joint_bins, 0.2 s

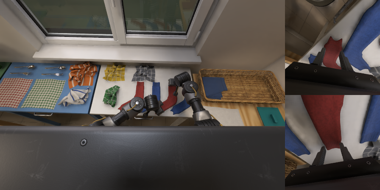R joints 14 7 -11 78 -13 -69 26, 571 -238 835, 37 -1 -93, 3 100 0, 45. L joints 13 -5 -51 80 -28 -67 21, 381 -115 835, 19 -32 -93, 86 50 0, 45. Torso joints 930. Base. Head 0 64. Camera 112 0 1604, 43 0 -90, 0 -100 0

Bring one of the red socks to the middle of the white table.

128 128 127 125 129 130 128 104 129 128 126 125 130 131 127 104 128 128 128 128 128 128
